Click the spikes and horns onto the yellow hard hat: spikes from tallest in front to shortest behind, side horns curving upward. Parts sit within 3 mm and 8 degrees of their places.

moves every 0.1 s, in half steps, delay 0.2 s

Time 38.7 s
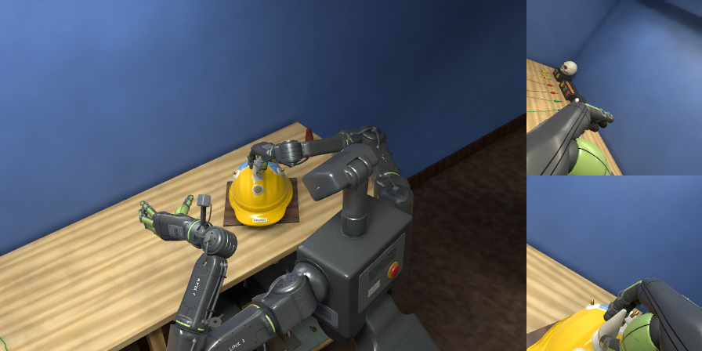C537 R466802654473593525449464579017t515529624i524560625m506563625r490543555l478542551e561782654 L417736539479515597598503521096t515512623i521394624m504394625r487393622l472396602e429781447

R503510505
R503506503
R503502503
hold
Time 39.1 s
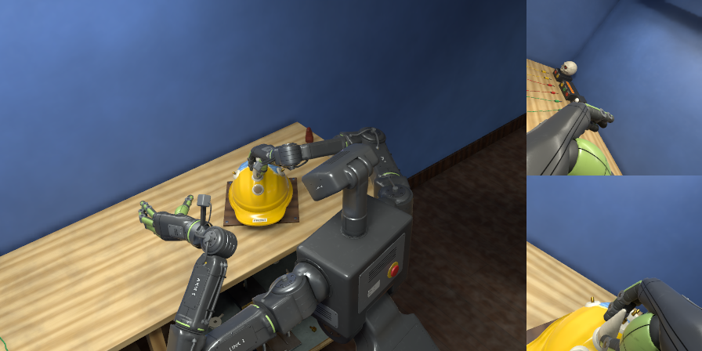C537 R466804655473593525449464578017t515529624i524560625m506563625r490543555l478542551e561783654 L417736539479515597598503521096t515512623i521394624m504394625r487393622l472396602e429781447

hold
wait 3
R504498500
hold
hold
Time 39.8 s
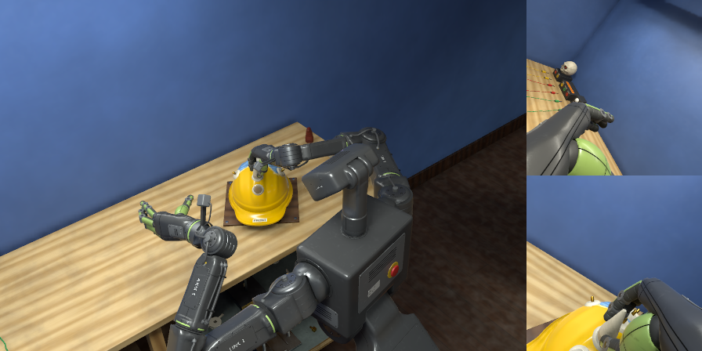C537 R466804655473593525449464578017t515529624i524560625m506563625r490543555l478542551e562783654 L417736539479515597598503521096t515512623i521394624m504394625r487393622l472396602e429781447

hold
R503500501t502522493i498489497m500489496r500500501l501499501
R503502501t504534486i497483494m500483492
R502506504t504538482i497481492m499481490
R503508505t504538482i496480492m499480490
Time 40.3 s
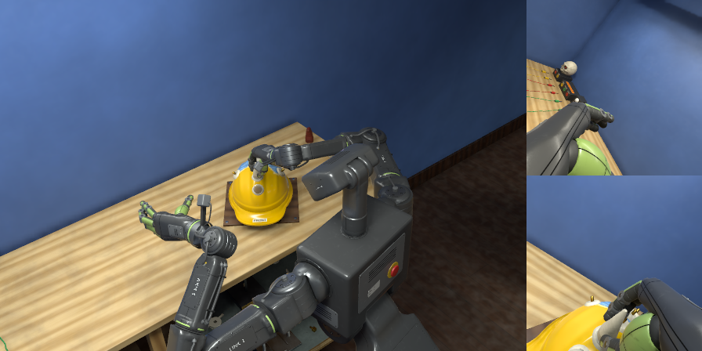C537 R466805655473593525449464578016t515530624i524560625m506563625r490543556l478541552e562783654 L417736539479515597598503521096t515512623i521394624m504394625r487393622l472396602e429781447

R503512505t505538482l500500499
R502518510r500500499
R501528513
R503536516
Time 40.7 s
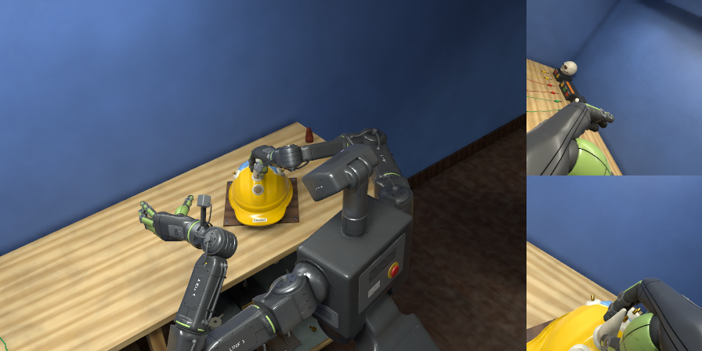C537 R466806656472593526449463578016t515530624i523559625m510562625r490543556l478541551e562784654 L417736539479515597598503521096t515512623i521394624m504394625r487393622l472396602e429781447

R504538518
R503542521
hold
hold
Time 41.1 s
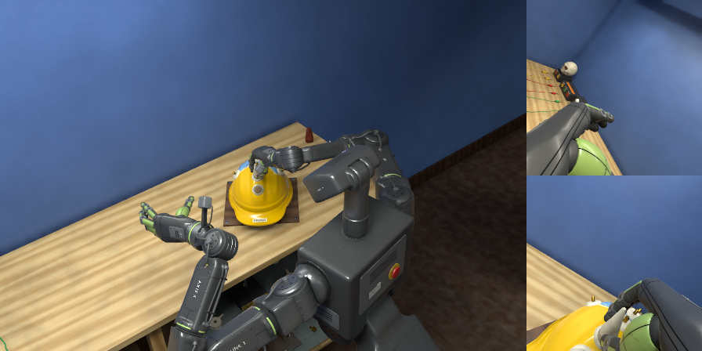C537 R466806656471592526449462577016t515530624i523559625m510562625r490543556l478541551e563785654 L417736538479515597598504521096t515512623i521394624m504394625r487393622l472396602e429781447

R502520510
R503500501
R504492498
R505488496t505539481m495481491
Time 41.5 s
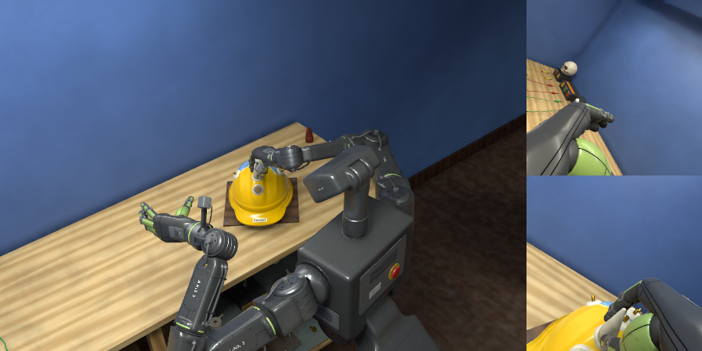C537 R466806656473593525449464578016t515530624i522559626m510562625r490543556l478541551e562784654 L417736539479515597598503521096t515512623i521394624m504394625r487393622l472396602e429781447

hold
hold
hold
hold
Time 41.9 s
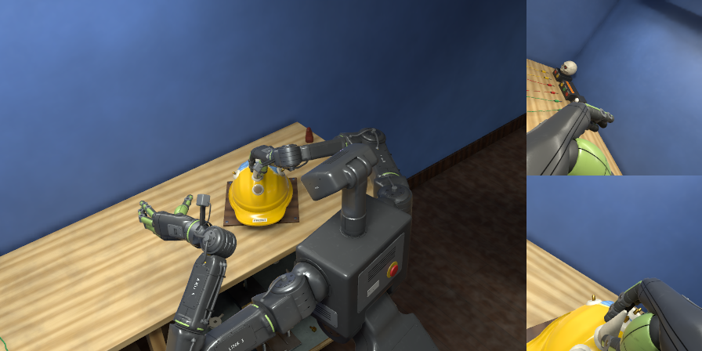C537 R465806655474593525449464578015t514531624i522559626m507563625r490543556l478541551e562783654 L416736539479515597598503521096t515512623i521394624m504394625r487393622l472396602e429781447

Rt505530488i499485494m499485494
Rt501511497i500495498m500495498
Rt500499500i500501500m500501500
Rt500497500i499503500m500503500
Rt500495500i499505500m500505500
Rt500487499i500516499m500513499r500500503l500500503
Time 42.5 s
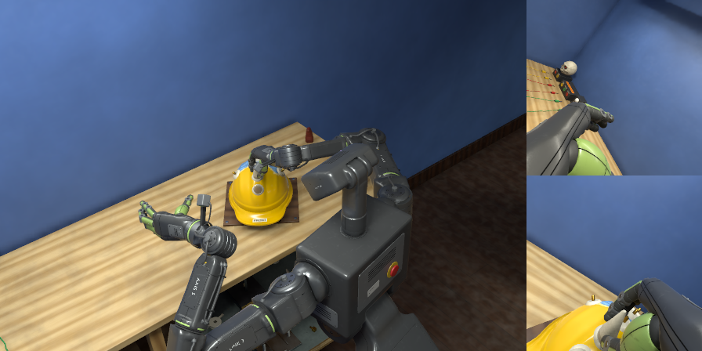C537 R466805655473593525449464578019t514529624i522561626m507565626r490543556l478541551e562783654 L417736539479515597598503521096t515512623i521394624m504394625r487393622l472396602e430781447

Rt501490500i500516499m499509500r500499504l500499503
Ri501510500r500498507l501498506
Rt501499500i501502500r500499504l500499504
Ri501498500r500501504l500500503
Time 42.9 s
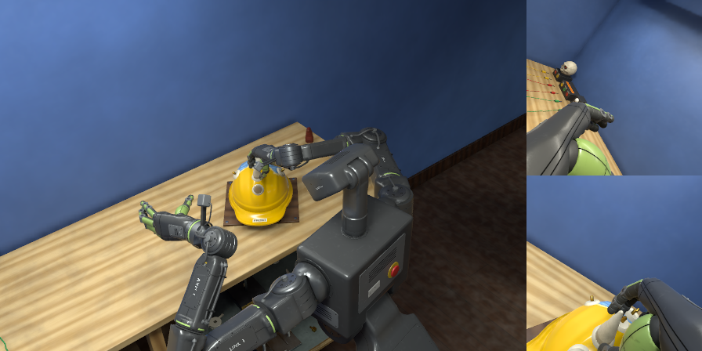C537 R466805655473593525449464578043t514518624i522577625m506575625r490542560l478540554e562783654 L417736539479515597598503521096t515512623i521394624m504394625r487393622l472396602e429781447

Rr500500502l500500502
Rr500500502
R502496499
R506490499r500499501l501500501
R513482500r500499501
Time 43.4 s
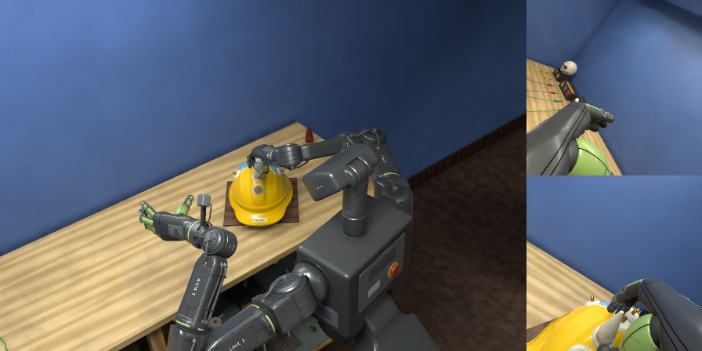C537 R466805655473593525449464578042t515518624i523575625m506575626r490541564l478540558e562783654 L417736539479515597598503521096t515512623i521394624m504394625r487393622l472396602e429781447

R523474503
R531470505498502501500r500500501l500500501
R541472516496506502500r500500501
R551480529496512502500
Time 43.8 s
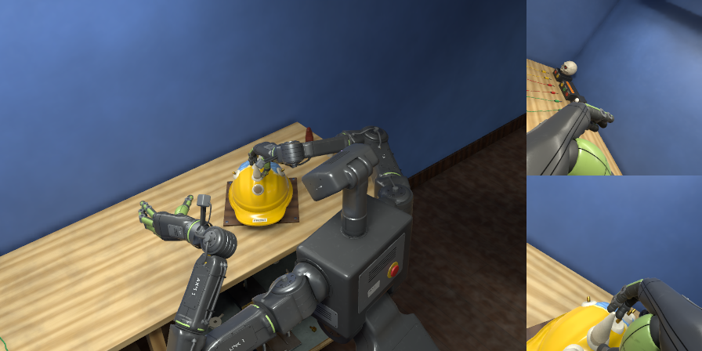C537 R469800656473593525449464578042t515518624i523575625m506575626r490540565l479540559e565781654 L417736539479515597598503521096t515512623i521394624m504394625r487393622l472396602e429781447

R560494545494518505500
R564508558492522506500m500499499
R568520570490526507500t501505500i500498500m500497499r500500499l500500499
R569526574490528507500t500500501i500501500m500499500r500499500l501500500
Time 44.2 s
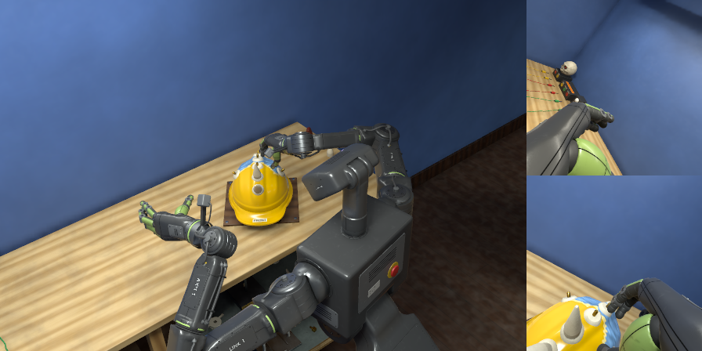C537 R480798664473593524459466585042t515518624i523575625m506575626r490540566l478539560e577781654 L417736539479515597598503521096t515512623i521394624m504394625r487393622l472396602e429781447

R570530576490530507500t500506500i500497500m500497500r500500499l501500499
R570530576490530507500t500498500i501500500m500501500r500500501l500500501
R570528576490530507500t500499500
R572528575490530507500i500501500m500502500
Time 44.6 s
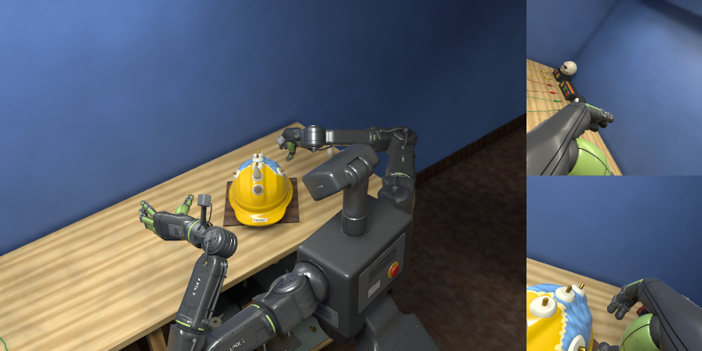C537 R495804680474594523480472594037t515522624i523574625m506572625r490540566l479539559e590784651 L417736539479515597598504521096t515512623i521394624m504394625r487393622l472396602e429781447

R569528574491530509500
R569528574491530509500
R569530574490530507500
R569530574490528507500
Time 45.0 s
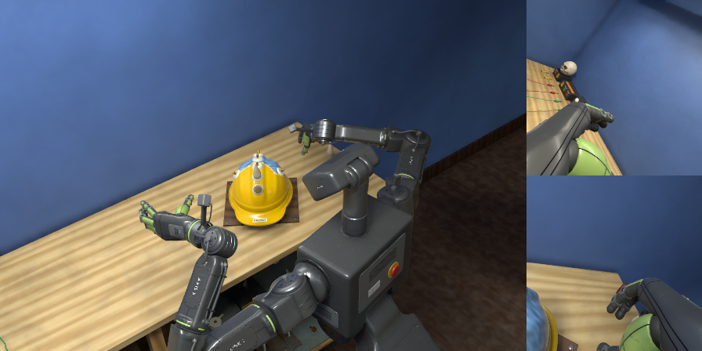C537 R509810695473594521501478598040t515520625i524574625m506574625r490540566l478539560e597784649 L417736539479515597598504521096t515512623i521394624m504394625r487393622l472396602e429781447

R569528574490528507500
R570528576490530507500e507496497
R570528576490530507500
R567528573492530506500
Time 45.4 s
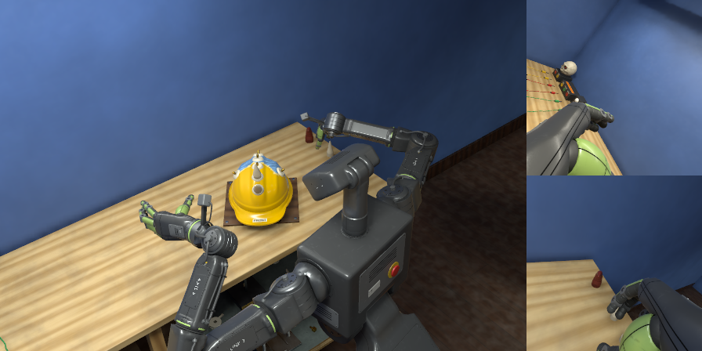C537 R526818714473594519526488596040t515520625i524574625m506574625r490540566l478539560e602785647 L417736539479515597598504521096t515512623i521394624m504394625r487393622l472396602e430781446

R559534565492526506500
R548536557494522505500
R534532544495518504500
R521530532497512503500
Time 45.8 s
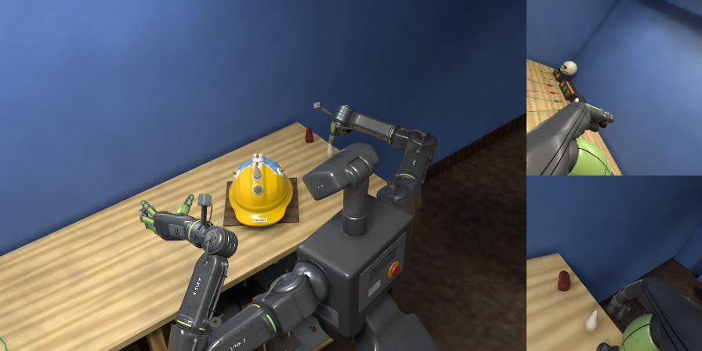C537 R539824728472594518544496590040t515520625i524574625m506574625r490540566l478539560e600786647 L417736539479515597598504521096t515512623i521394624m504394625r487393622l472396602e430781446

R508524518500506500500
R500516509
R499506503500502500500
hold
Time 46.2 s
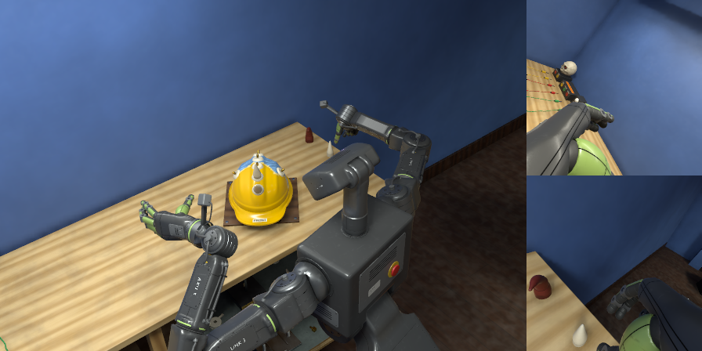C537 R544832736472594518553500585040t515520625i524574625m506574625r490540566l478539560e596788649 L417736540479515597598504521096t515512623i521394624m504394625r487393622l472396602e430781446

R498498496
hold
R499500498
R496506502
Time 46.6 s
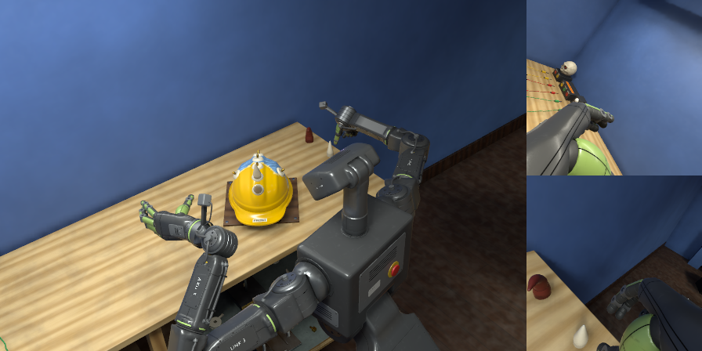C537 R543833736472594518553500585040t515520625i524574625m506574625r490540566l478539560e596788649 L417736539479515597598504521096t515512623i521394624m504394625r487393622l472396602e430781446

R491514504
R485526505
R479534507
R476540511
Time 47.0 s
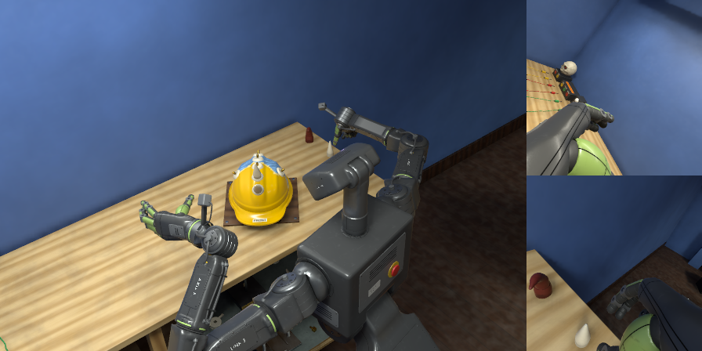C537 R542835737472594518553500585040t515520625i524574625m506574625r490540566l478539560e594789650 L417736539479515597598504521096t515512623i521394624m504394625r487393622l472396602e430781446

R476540511
R480534509
R484526508t500506500i500496500m500496500
R491516504
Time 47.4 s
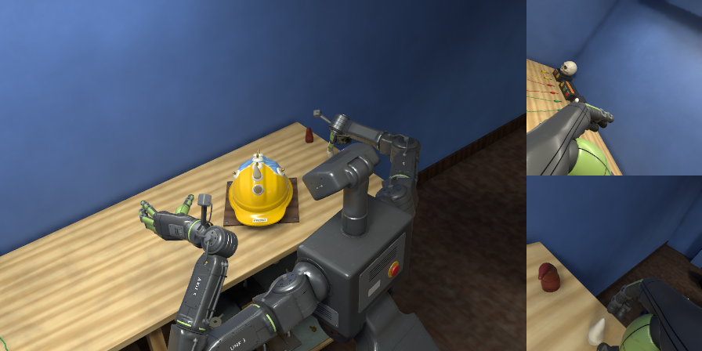C537 R537844739472594518553500585040t515520625i524574625m506574625r490540566l478539560e587793651 L417736540479515597598504521096t515512623i521394624m504394625r487393622l472396602e430781446

R495508503i500496500m500496500
Rt500505500i500496500m500496500
Rt500504500i500496500m500496500
Rt500505500i500496500m500496500
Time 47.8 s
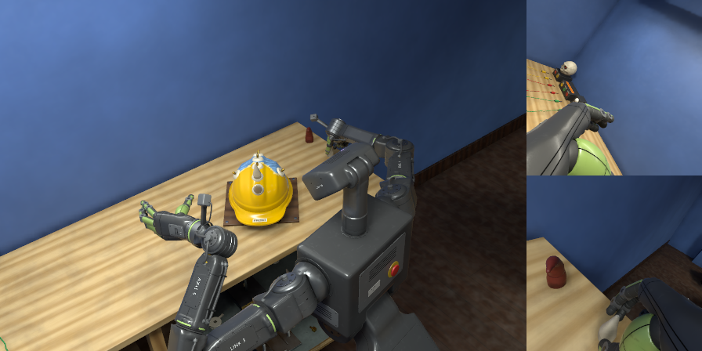C537 R535848741472594518553500585030t515525625i524570625m506570625r490540566l478539560e584794652 L417736540479515597598504521096t515512623i521394624m504394625r487393622l472396602e430781446

Rt500505500i500496500m500496500
Ri500496500m500496500
Rt500505500i500496500m500496500
Rt500500499i500495500m500501500
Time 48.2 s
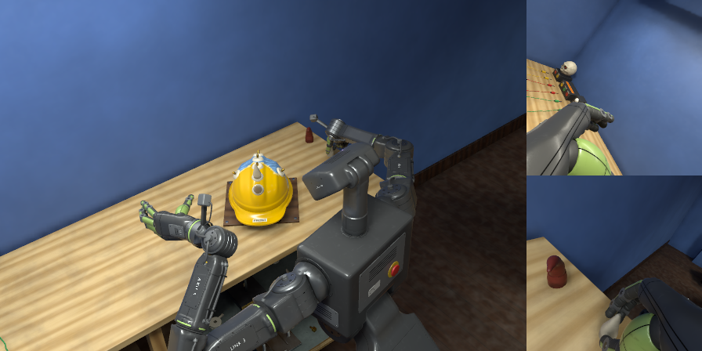C537 R535848741472594518553500585020t515530625i524565625m506565625r490540566l478539560e585794652 L417736540479515597598504521096t515512623i521394624m504394625r487393622l472396602e430781446

Ri500495500m500501500
Rt500502499i500499500m500499500
Rt500508498m500496499r500500499l501500499
Rt501511498i499499499r500500497l501500497
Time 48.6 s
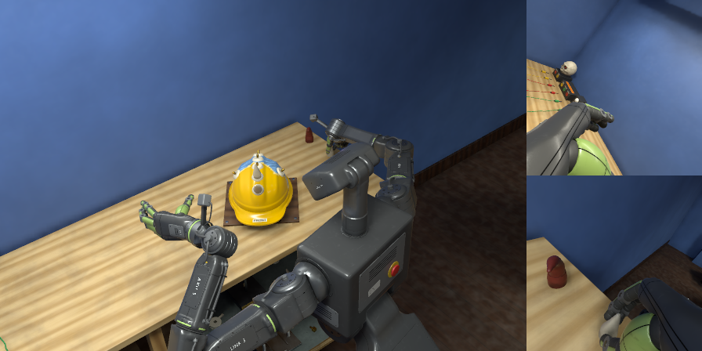C537 R535848741472594518553500585019t515530624i524561626m506566625r490540566l478539560e585794652 L417736540479515597598504521096t515512623i521394624m504394625r487393622l472396602e430781446

Rt501508499
R499498498t500508499i499496499m500496499r500500497
Rt500508498m500495498r500500497l500500498
Rr500500497l500500498
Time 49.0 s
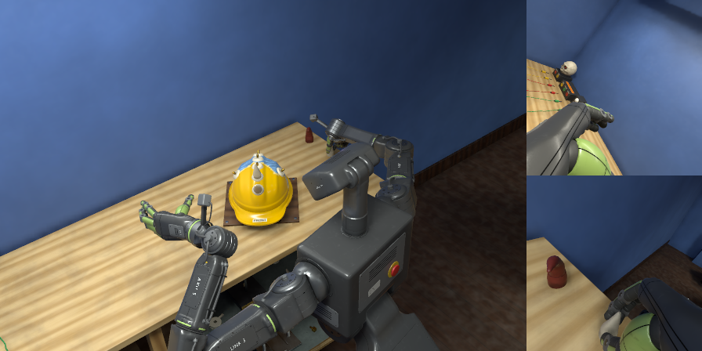C537 R535848741472594518553500585016t515532624i523562625m506565626r490540564l479540557e585794652 L417736539479515597598504521096t515512623i521394624m504394625r487393622l472396602e430781446

Rt500509497r500500497l500500498
Rr500500497l501501498
Ri500496498l501501498
R499494498t501510497m500495498r500501497l500501498
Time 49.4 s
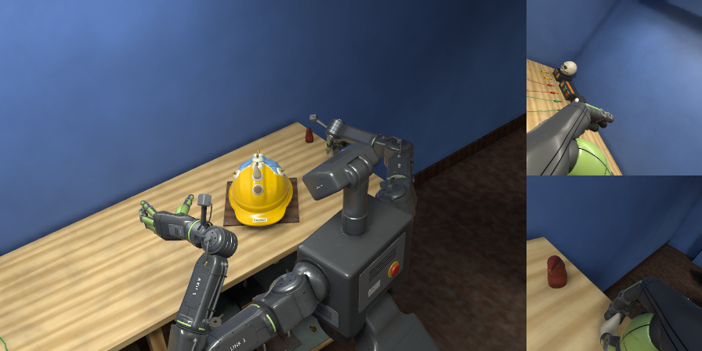C537 R535848741472594518553500585016t515532624i523562626m506564625r490540560l479540555e584794652 L417736539479515597598504521096t515512623i521394624m504394625r487393622l472396602e430781446

R499486498l500500498
R497474495500498500500i499496499m500494498l500500498
R492464488502494499500r499501498l500501498
R481454478502490499500i499495499
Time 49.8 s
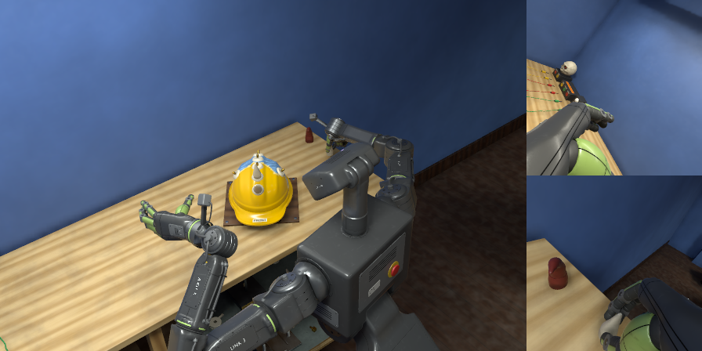C537 R534846740472594518553500585016t516533624i524562625m507565625r490541557l479541552e585793652 L417736540479515597598504521096t515512623i521394624m504394625r487393622l472396602e430781446

R472448467500486500500r500501499
R458446456500482500500t500511497r500502499
R448448445502476499500
R440450437502472499500
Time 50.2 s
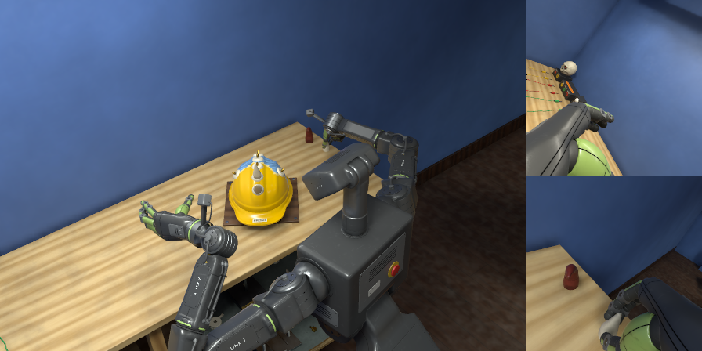C537 R528835733470594516544499590016t516533624i524562625m507564625r490542556l478542551e589790651 L417736540479515597598504521096t515512623i521394624m504394625r487393622l472396602e430781446

R437452434502472499500t501511497
R437452434502470499500
R437452434502470499500m499493497
R437452434502470499500
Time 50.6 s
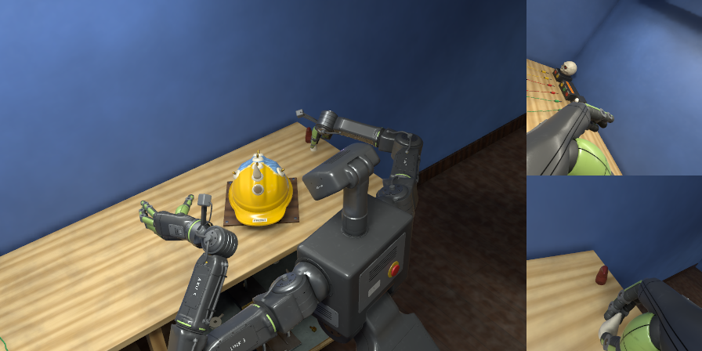C537 R514825719468594511523497597015t515533624i524562625m507564625r490543556l478542551e591788651 L417736539479515597598504521096t515512623i521394624m504394625r487393622l472396602e430781446

R436454433501470497500e485482507
R436452433502472499500
R437452434502472499500
R436452433502470499500
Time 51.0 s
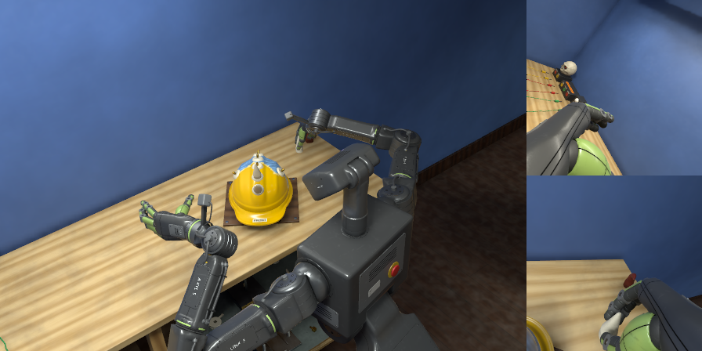C537 R500815704468595505501495600015t516533624i524562625m506564625r490543556l478542551e588784652 L417736539479515597598504521096t515512623i521394624m504394625r487393622l472396602e429781447

R437452434502470499500
R437452434500470500500
R437452434500470500500
R437454434502470499500
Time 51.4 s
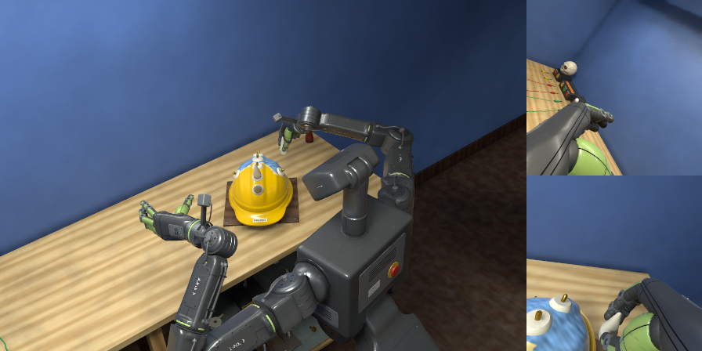C537 R488806691468595500482494598015t516533624i524562625m506564625r490543556l478542551e583783653 L417736539479515597598504521096t515512623i521394624m504394625r487393622l472396602e429781447

R437454434502472499500
R442462441502474499500
R451476450502478499500
R463492462500482500500
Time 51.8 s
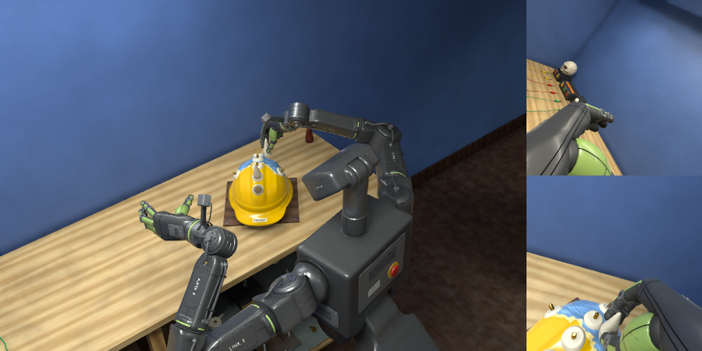C537 R472795675470595494458493591015t516533624i524562625m506564625r490543556l478542551e570778654 L417736539479515597598503521096t515512623i521394624m504394625r487393622l472396602e429781447

R475502474501488502500
R487510486501492502500
R497516495
R503514501
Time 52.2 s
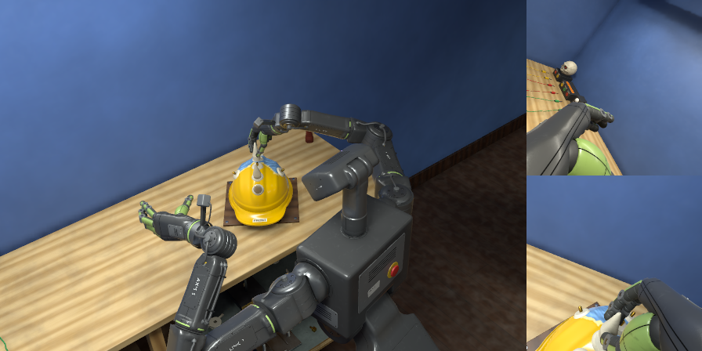C537 R466796669471595491449492586015t516533624i524562625m506564625r490543556l478542551e565779654 L417736539479515597598503521096t515512623i521394624m504394625r487393622l472396602e429781447

hold
hold
hold
Rt499511497i499494498
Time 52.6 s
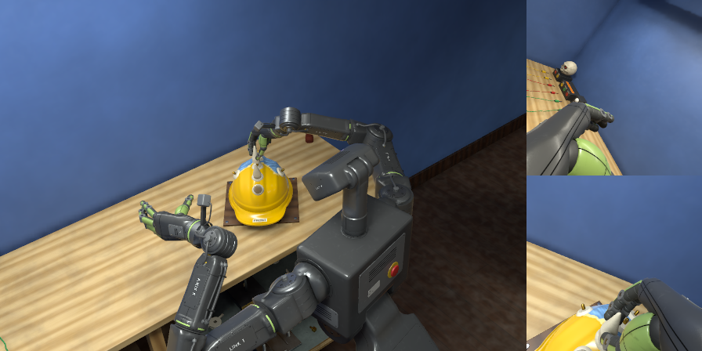C537 R466798669471595491449492586015t516533624i524562625m506564625r490543556l478542551e566780654 L417736539479515597598503521096t515512623i521394624m504394625r487393622l472396602e429781447

hold
R504498500
hold
hold
hold
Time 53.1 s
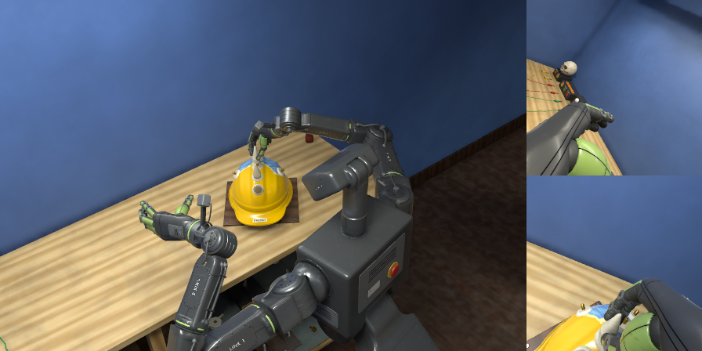C537 R466798669470595491449492586015t515532624i524561625m506564625r490543556l478542551e566780654 L417736539479515597598503521096t515512623i521394624m504394625r487393622l472396602e429781447

hold
R503502501501500497500
R502504504
R502506504
R503510503
R503510501
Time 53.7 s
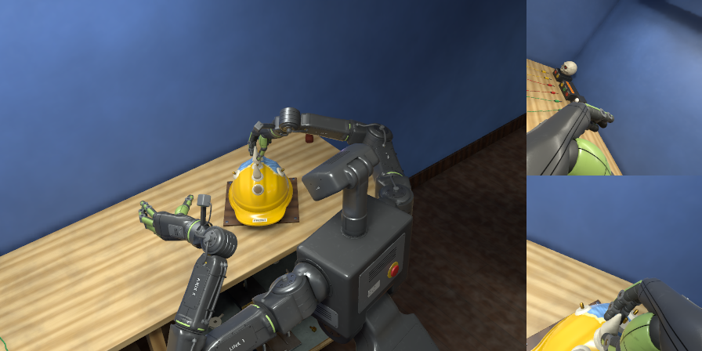C537 R466799670472596492449492586015t515532624i524561625m506564625r490543556l478542551e566780654 L417736539479515597598503521096t515512623i521394624m504394625r487393622l472396602e429781447

R502506499
R502504499t501511497i499495499
hold
hold
